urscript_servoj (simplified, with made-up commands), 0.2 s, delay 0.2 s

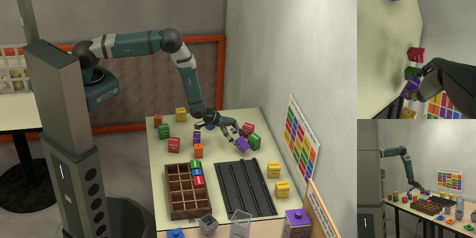R joints 47 74 93 -45 -61, 475 -475 66, -3 -74 -67, 100 -4 0, 21, tips 16 22 124, 16 72 125, 6 44 66. Torso joints 777. Base. Camera -827 -1345 1356, 58 55 -60, 68 -73 -2
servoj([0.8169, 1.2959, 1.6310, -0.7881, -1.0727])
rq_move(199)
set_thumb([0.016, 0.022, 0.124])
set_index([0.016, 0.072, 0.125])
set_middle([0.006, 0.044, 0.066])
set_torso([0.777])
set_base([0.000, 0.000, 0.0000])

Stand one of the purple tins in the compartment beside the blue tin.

servoj([0.8385, 1.0979, 1.8375, -0.8378, -1.1151])
rq_move(239)
set_thumb([0.015, 0.027, 0.124])
set_index([0.016, 0.067, 0.124])
set_base([0.000, 0.000, -0.0001])
